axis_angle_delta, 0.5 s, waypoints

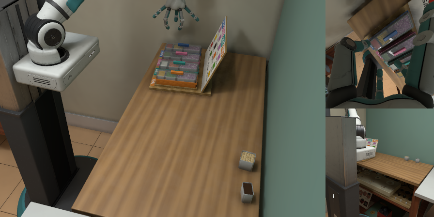R 401 594 200, 1 0 -100, 15 -99 0, 82, tips 0 -48 147, 112 -37 130, 29 39 147, -29 40 147, -112 -36 129. Base. Camera 810 -951 954, -22 74 -64, 95 30 2

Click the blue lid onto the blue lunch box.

done
